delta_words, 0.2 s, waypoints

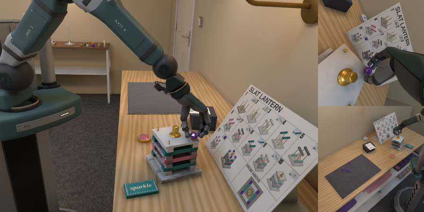R 132 393 713, 0 95 -31, 95 9 29, 30, tips 11 25 124, 22 71 125, 3 69 125. Base. Camera 545, 2 39 92, 100 -5 0

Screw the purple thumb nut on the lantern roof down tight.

R left 1 down 1 tipnear 6 ccw 8 tipright 2 open 7t504497500i499501500m500503500 B500500500
